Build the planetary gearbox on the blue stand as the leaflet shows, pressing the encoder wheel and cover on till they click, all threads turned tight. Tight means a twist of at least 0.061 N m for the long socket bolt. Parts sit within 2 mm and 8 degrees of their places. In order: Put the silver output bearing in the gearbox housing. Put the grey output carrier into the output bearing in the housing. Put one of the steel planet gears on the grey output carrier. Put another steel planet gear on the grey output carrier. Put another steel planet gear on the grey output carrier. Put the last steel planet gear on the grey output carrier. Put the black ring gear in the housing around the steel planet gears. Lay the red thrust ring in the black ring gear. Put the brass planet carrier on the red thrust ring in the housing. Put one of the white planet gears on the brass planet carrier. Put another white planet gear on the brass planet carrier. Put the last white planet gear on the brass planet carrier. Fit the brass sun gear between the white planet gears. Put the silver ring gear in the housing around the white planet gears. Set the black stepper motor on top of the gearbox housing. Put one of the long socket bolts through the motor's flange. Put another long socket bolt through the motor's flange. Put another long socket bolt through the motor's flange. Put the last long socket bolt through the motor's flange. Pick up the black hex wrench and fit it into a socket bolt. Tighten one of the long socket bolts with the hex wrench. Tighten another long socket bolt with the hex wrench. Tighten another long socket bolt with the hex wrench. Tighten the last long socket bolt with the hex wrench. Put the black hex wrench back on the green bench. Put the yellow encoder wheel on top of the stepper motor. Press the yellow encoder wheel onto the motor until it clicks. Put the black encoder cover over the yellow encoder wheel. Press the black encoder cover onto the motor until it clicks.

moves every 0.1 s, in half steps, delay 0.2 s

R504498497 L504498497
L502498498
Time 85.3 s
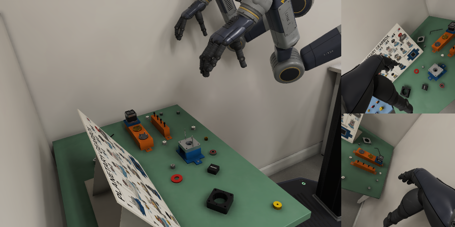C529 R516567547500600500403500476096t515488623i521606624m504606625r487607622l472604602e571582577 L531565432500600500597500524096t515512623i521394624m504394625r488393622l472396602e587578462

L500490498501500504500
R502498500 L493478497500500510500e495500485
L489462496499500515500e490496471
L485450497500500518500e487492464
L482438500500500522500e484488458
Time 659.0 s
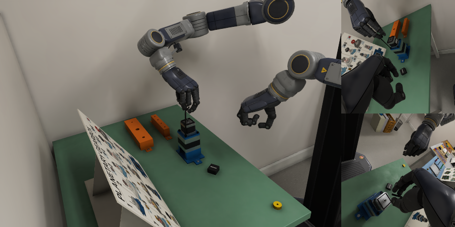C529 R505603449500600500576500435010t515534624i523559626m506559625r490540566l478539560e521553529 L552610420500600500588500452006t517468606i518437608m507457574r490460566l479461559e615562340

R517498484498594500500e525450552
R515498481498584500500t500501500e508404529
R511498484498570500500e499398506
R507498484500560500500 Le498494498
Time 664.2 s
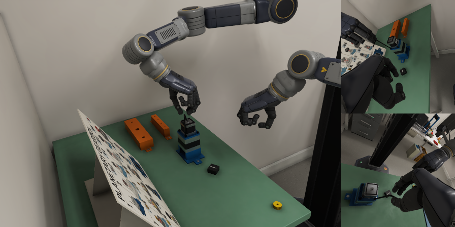C529 R502600438500600500600500503010t515535625i523559626m506560625r490540566l478539560e515544496 L552610421500600500588500452006t517468606i518437608m507457574r490460566l479461559e615561340

R502510502500526502500
R503502504500552502500
R501500504498578500500e501514577
R496498501498596500500
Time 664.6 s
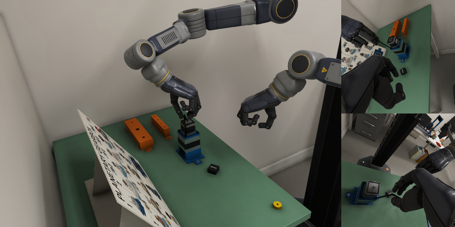C529 R502603437500600501600500501010t515535625i523559626m506560625r490540566l478539560e515546497 L552610420500600500588500452006t517468606i518437608m507457574r490460566l479461559e615561340

R488498502498604500500e513510599
R482498503498604500500t500500499m500499500e519502596
R483498507498604500500e524500591
R483498509498604500500e530490588
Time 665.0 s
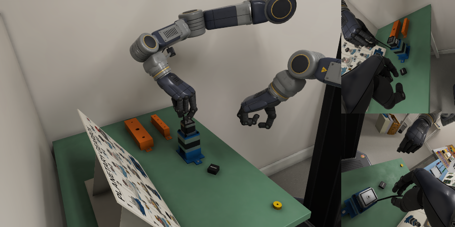C529 R501603438499600501579501439010t515534625i523559626m506560625r490540566l478539560e516548516 L552610421500600500588500452006t517468606i518437608m507457574r490460566l479461559e615561340

R486498513498600500500e526470572
R489498514498594500500e521438553
R495498515498582500500e517424535
R497498515500572500500e511418514
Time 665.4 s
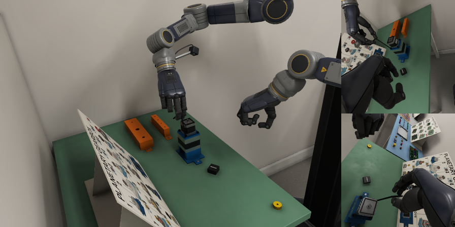C529 R497603439500600501514501401010t515534624i523559626m506560625r490540566l478539560e522545534 L552610421500600500588500452006t517468606i518437608m507457574r490460566l479461559e615561340

R498500513500566500500e506438501
R500498510500562500500e501466496
R504500511500562500500e498482492
R503500514500562500500t500501500
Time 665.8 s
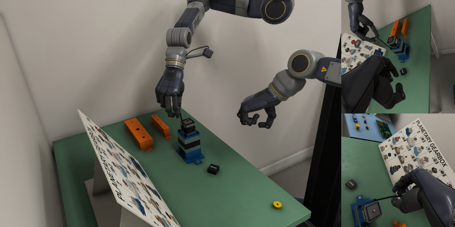C529 R495603443500600501459500409010t515534624i523559626m506560625r490540566l478539560e525529539 L552610421500600500588500452006t517468606i518437608m507457574r490460566l479461559e615561340

R503500514500566500500
R507498513500578500500
R511498514500592502500m500499500e472518450
R513498514500602502500e467516423
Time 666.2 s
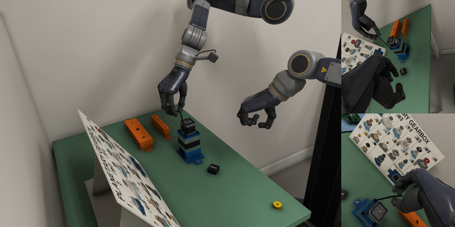C529 R496604446501600501422501437010t515534624i523559626m506560625r490540566l478539560e524528537 L552610421500600500588500452006t517468606i518437608m507457574r490460566l479461559e615561340

R515498513500604502500e467518413
R518500509500590500500e474520420
R518500507502570500500e483518432
R511500506502542500500m499499499
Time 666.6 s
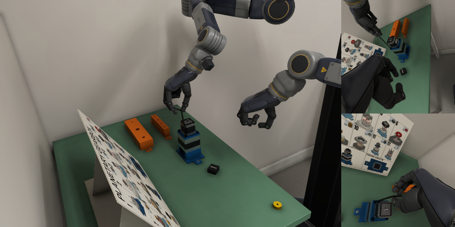C529 R498603448500600499400500504010t515534624i523559626m506559626r490540566l478539560e518531523 L552610421500600500588500452006t517468606i518437608m507457574r490460566l479461559e615561340

R507500503502516498500t501501500
hold
hold
hold
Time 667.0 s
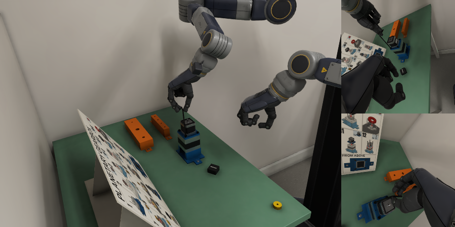C529 R500603449499600499407500537010t515534624i523559626m506559625r490540566l478539560e516534515 L552610420500600500588500452006t517468606i518437608m507457574r490460566l479461559e615561340

R502498500500476500500m501500500
R502498500500454500500
R504496501500442500500e514480550
R505494503500438500500
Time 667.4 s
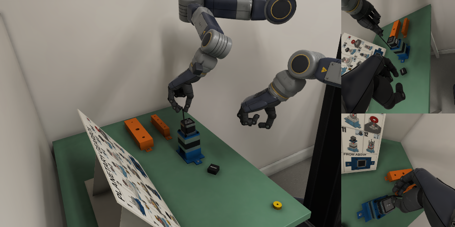C529 R500603449500600500405500531009t515535624i523559626m506559625r490540566l478539560e516534516 L552610420500600500588500452006t517468606i518437608m507457574r490460566l479461559e615561340

R505486503500434500500t499499500
R504482501498430500500e532476567
R504484501498424500500e536476570
R507490503500418500500e537480566
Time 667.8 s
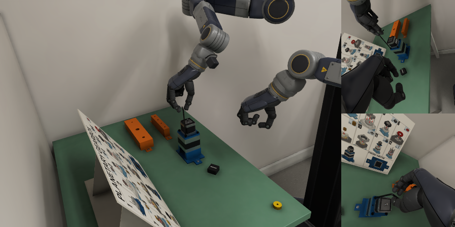C529 R500602449500600501401500485009t515535624i523559626m507559625r490540566l478539560e520530529 L552610421500600500588500452006t517468606i518437608m507457574r490460566l479461559e615561340

R505494503500420500500e533492555
R502496502498428500500
R502498502498436498500
R502498502500440500500
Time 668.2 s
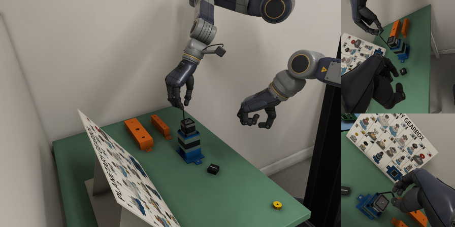C529 R501600450500600501426501433010t515534624i523559626m507559625r490540566l478539560e527525542 L552610421500600500588500452006t517468606i518437608m507457574r490460566l479461559e615561340

R502498502498438500500
R502498502498436500500
R503498504500436500500
R505500503502430500500
